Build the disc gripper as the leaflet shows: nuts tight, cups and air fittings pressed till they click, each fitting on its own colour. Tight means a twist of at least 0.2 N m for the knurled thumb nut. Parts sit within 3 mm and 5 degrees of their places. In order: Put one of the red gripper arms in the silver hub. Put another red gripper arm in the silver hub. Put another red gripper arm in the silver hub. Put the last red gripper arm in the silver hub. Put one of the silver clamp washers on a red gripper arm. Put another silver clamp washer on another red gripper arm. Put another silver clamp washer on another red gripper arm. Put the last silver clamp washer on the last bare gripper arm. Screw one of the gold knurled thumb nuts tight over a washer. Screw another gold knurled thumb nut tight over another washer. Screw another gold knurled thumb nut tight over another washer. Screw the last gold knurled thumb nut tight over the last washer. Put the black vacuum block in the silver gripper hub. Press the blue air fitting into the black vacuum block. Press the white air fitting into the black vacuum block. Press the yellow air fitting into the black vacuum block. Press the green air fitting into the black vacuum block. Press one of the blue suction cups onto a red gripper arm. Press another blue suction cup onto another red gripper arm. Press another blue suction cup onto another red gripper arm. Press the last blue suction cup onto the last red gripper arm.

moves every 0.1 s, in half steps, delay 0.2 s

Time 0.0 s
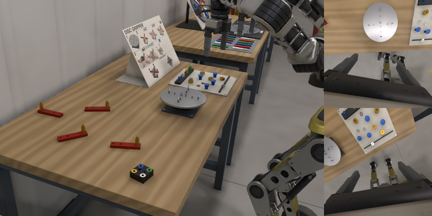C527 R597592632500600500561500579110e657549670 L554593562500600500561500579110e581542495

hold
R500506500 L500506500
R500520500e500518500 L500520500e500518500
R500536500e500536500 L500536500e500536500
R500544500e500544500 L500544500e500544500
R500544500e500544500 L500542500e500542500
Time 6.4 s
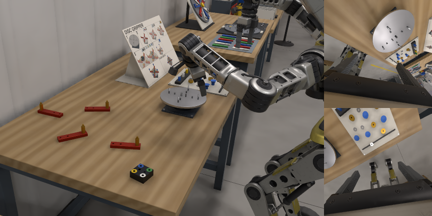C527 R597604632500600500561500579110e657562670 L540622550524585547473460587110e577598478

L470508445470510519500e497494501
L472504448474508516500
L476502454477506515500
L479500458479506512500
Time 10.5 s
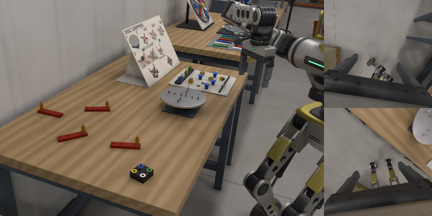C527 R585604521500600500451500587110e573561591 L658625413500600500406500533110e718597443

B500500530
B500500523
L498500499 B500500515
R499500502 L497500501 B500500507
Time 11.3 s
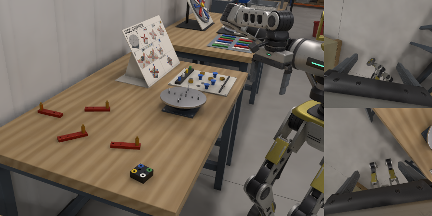C527 R592604508500600500438500579110e570561576 L680625412500600500402500519110e735597450

B546500500
B554500500
B560500500
B564500500
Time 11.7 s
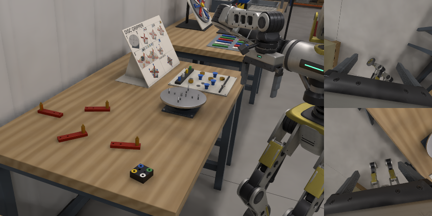C527 R581604499500600500438500579110e558561567 L668625403500600500402500519110e723597441

B565500500
B565500500
B562500500
B558500500
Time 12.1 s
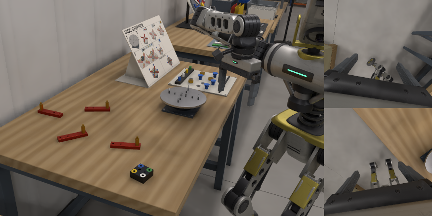C527 R559604482500600500438500579110e537561550 L647625386500600500402500519110e702597425

B551500500
B543500500
B533500500
B522500500
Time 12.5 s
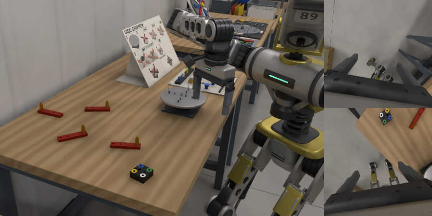C527 R539604467500600500438500579110e517561534 L626625371500600500402500519110e682597409

B511500500
B502500498
B499500494
B499500488
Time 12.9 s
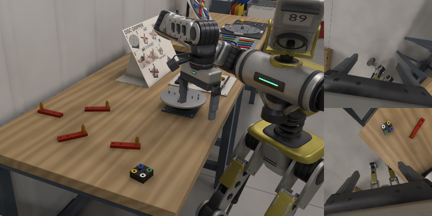C527 R530604460500600500438500579110e509561528 L618625364500600500402500519110e673597402

B501500481
B501500475
R499500502 L497500501 B501500469
B500500463
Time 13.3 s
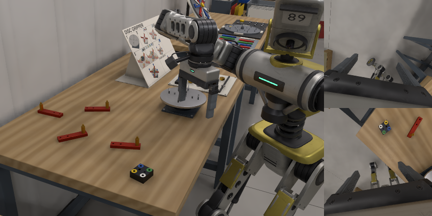C527 R529604463500600500441500581110e509561532 L613625364500600500403500522110e670597400

B500500458
B500500453
B500500448
B500500444
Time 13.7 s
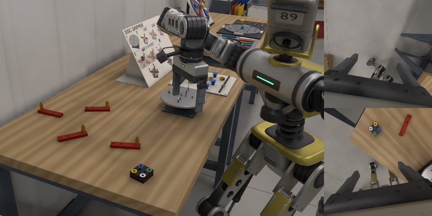C527 R523604473500600500450500587110e511561543 L596625365500600500406500533110e656597395

B500500439
L498500499 B500500435
R499500502 B500500431
B500500427
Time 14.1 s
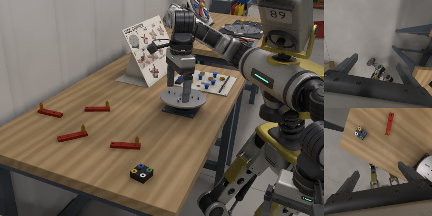C527 R517604489500600500465500594110e516561560 L571625370500600500412500548110e635597389

B500500424
L499500502500502500500 B500500422
B500500420
B500500418
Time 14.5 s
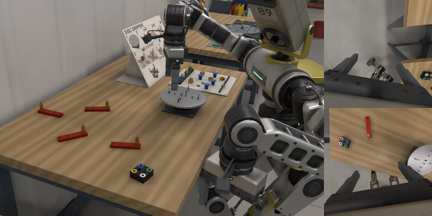C527 R512604510500600500487500599110e528561580 L539625383500600500425500566110e606597388

B500500416
B500500415
B500500414
B500500414
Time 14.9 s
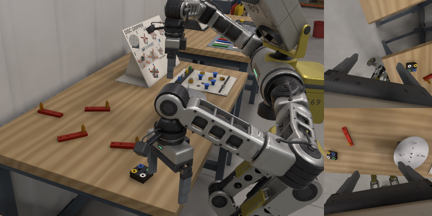C527 R513604535500600500512500599110e545561599 L508625406500600501444500583110e573597394

B500500415
B500500416
B500500417
L500498500499500502500 B500500418
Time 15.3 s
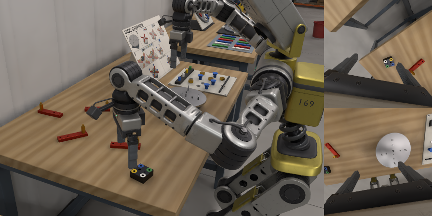C527 R521604561500600500537500593110e568561614 L482625437501600500468500595110e542597408

B500500420
B500500423
B500500426
B500500429
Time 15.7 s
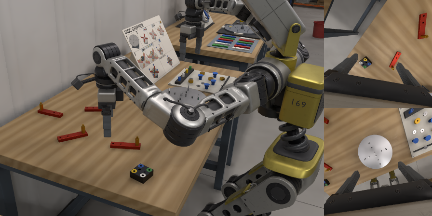C527 R534604582500600500559500581110e593561622 L466625472500600500492500600110e517597429

B500500432
B500500436
L501502498 B500500441
B500500445
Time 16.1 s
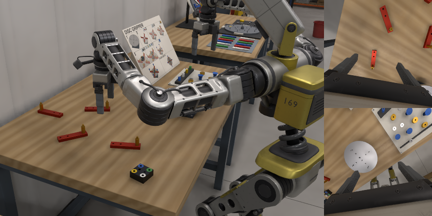C527 R550604598500600500575500566110e616561624 L459625505500600500514500599110e500597452

B500500450
B500500455
R498500499 B500500460
B500500466
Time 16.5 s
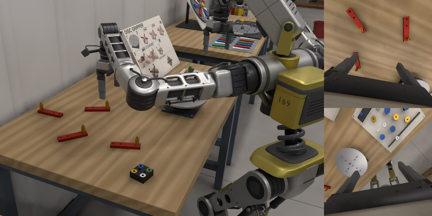C527 R564604607500600500585500553110e633561622 L459625531500600500530500595110e490597472

L499498497 B500500472
B500500478
B500500483
R498500499 L499500497500498500500 B500500489
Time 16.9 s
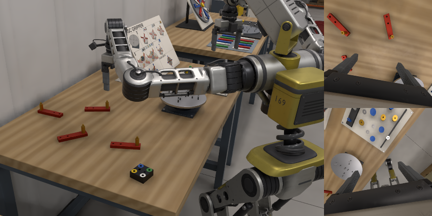C527 R573604612500600500590500544110e644561619 L461625547500600500540500592110e486597485

hold
L500502500
hold
hold
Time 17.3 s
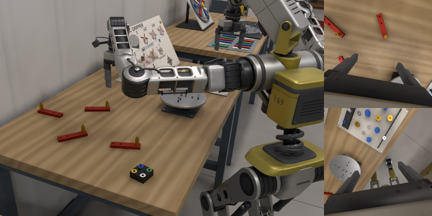C527 R576604613500600500592500540110e647561618 L462625552500600500543500590110e485597489

hold
R510504503 L492508503500494500494
R521512506 L480518508500488500474
R543522513 L463534515500476500500
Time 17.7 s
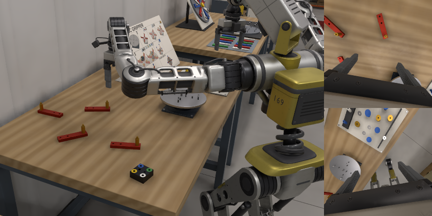C527 R576604613500600500591500540110e647561618 L462625552500600500542500591106e485597489

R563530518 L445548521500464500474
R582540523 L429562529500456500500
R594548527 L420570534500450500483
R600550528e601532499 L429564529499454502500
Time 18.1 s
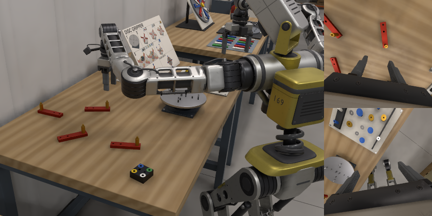C527 R587609616500600500591500540110e656564620 L452633556500600500522500598058e484599493

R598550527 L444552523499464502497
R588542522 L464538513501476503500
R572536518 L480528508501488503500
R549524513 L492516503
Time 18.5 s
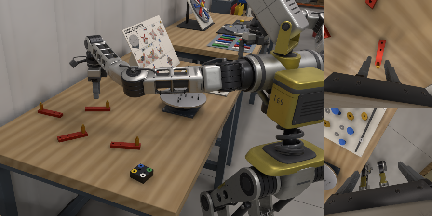C527 R608620622499600500591500540110e678572621 L438646561501600499492501600038e483604506

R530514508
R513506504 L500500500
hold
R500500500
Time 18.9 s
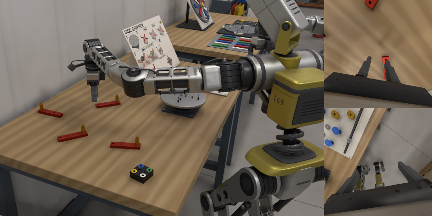C527 R618625625500600500591500540110e689577618 L437649562500600500489500599038e483605508

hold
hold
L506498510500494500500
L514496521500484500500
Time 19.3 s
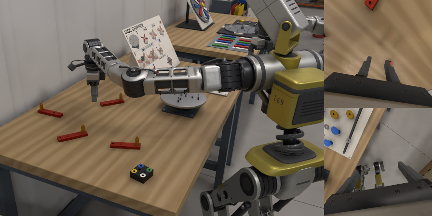C527 R618625625500600500591500540110e689577618 L437649562500600500489500599038e483605508

L529494537500472500500
L537492547501464498500
L538492550503464499500
L531496545502468501500
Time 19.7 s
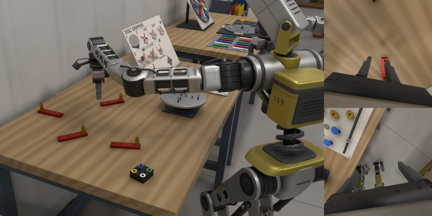C527 R618625625500600500591500540110e689577618 L441648567500600500474500597038e483606510

L521504529500480500500
L511510514500490500500
L503510504500496500500
hold
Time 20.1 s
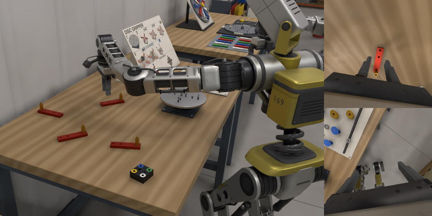C527 R618625625500600500591500540110e689577618 L447648575500600500455500590038e484607514

hold
L500500500
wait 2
L506504505500498500500
L510510512498496499500
L510522512498496499500
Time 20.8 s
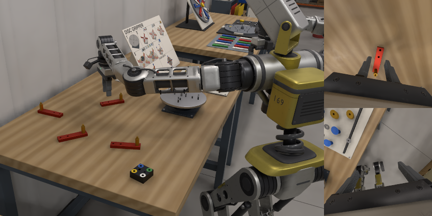C527 R618625625500600500591500540110e689577618 L447649576500600501454500589038e484607515

L507536508
L504546504500498500500
L502546501
L501538498
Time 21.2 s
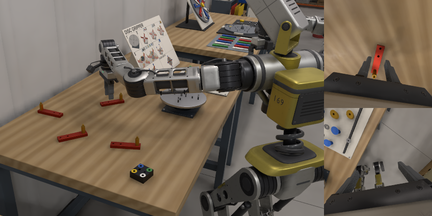C527 R618625625500600500591500540110e689577618 L449655578500600500452500588038e484609516

L500524500500500500492
L500512500
hold
hold
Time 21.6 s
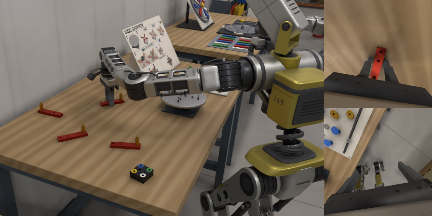C527 R618625625500600500591500540110e689577618 L449662578500600500452500588030e485612515

L500498500500500500470
hold
hold
hold
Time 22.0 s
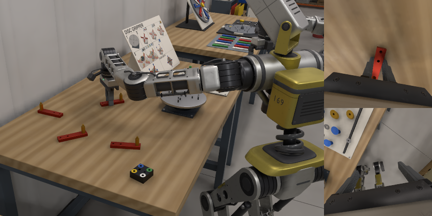C527 R618625625500600500591500540110e689577618 L449662578500600500452501588024e485612515

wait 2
L500486500
L504470502
L514452503500496500500
L531444505500492500500
L557448511500486500500
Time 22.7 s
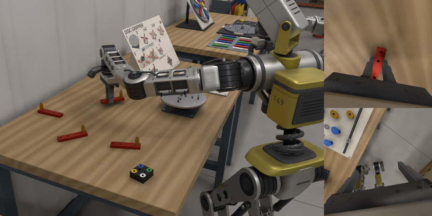C527 R618625625500600500591500540110e689577618 L450658578500600500451500587024e484611515

L584456515500480500500
L605462519500476500500
L614464522501474498500
L621464522501472498500e499488515
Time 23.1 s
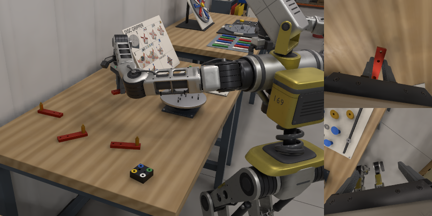C527 R618625625500600500591500540110e689577618 L464647581499600500441500581024e484609513

L623464523499472497500e498472521
L623468522499472497500e499468529
L625476523501470498500e503472539
L627486523500470500500e506474550
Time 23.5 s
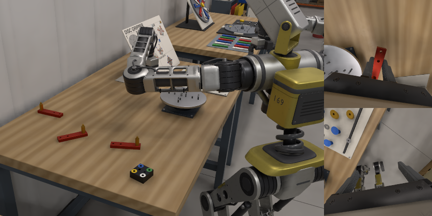C527 R618625625500600500591500540110e689577618 L490639586500600500426500567024e484606516

L626492525500470500500e511478559
L621494522501472498500e518480567
L613494521501474498500e520478566
L589500515501478498500e520486555
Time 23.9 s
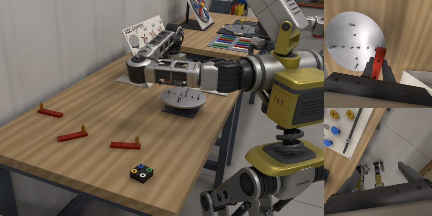C527 R618625625500600500591500540110e689577618 L517637591499600500413499549024e485601526

L562506511501484498500e519498543
Re501496498 L535514506499492497500e511506523
L516520504
L505516503
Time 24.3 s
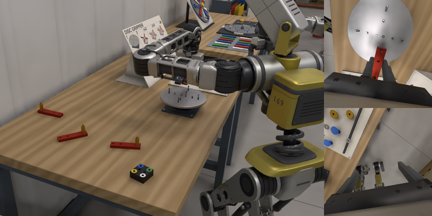C527 R618625625500600500591500540110e689578618 L534637594500600500407500536024e489598538

hold
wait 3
L500500500
L500504500502498501500
L501508503
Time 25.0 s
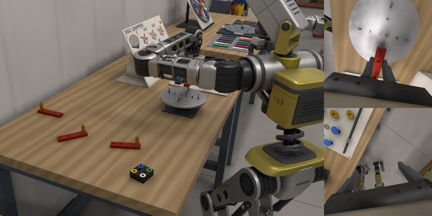C527 R618625625500600500591500540110e689577618 L535640594500600500407500536024e490599540

L499510502500500500500
L500510500
L500510500
L500510500
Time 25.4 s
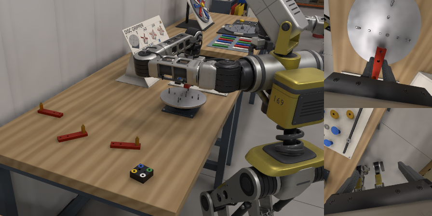C527 R618625625500600500591500540110e689577618 L535642594500600500407500536024e490600540

L500510500
L500510500
L500510500
L500510500
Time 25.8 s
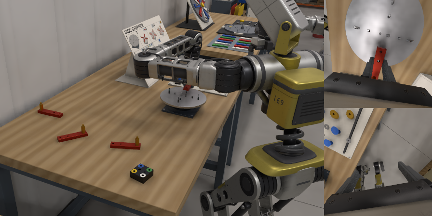C527 R618625625500600500591500540110e689577618 L535644594500600500407500536024e490601539

L500512500
L500516500
L500512500
L500508500
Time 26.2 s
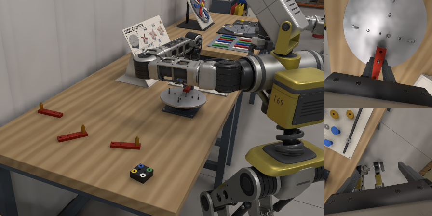C527 R618625625500600500591500540110e689577618 L535646594500600500407500536024e490602539

hold
L500500500
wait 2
L500500500500500500510
L500500500500500500509
hold
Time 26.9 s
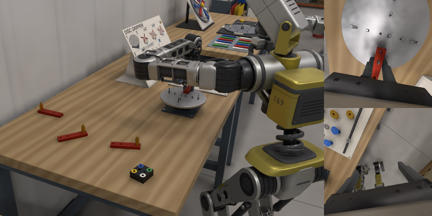C527 R618625625500600500591500540110e689577618 L535647594500600500407500536024e490603539

hold
L500494500
L500480500
L498462499
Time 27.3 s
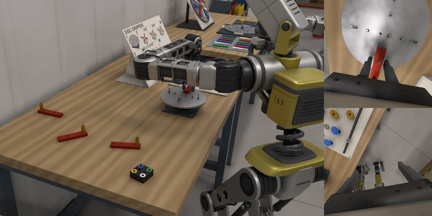C527 R618625625500600500591500540110e689577618 L535647594500600500407500536033e490603539

L496442496
L486442488500502500500
L470458476500506500500
L448478461500510500500
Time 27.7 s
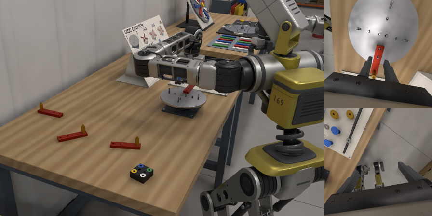C527 R618625625500600500591500540110e689577618 L534638594500600501407500536033e489599539

L429498444500512500500
L413510432500516500500
L405514426498518499500
L403512422498518499503
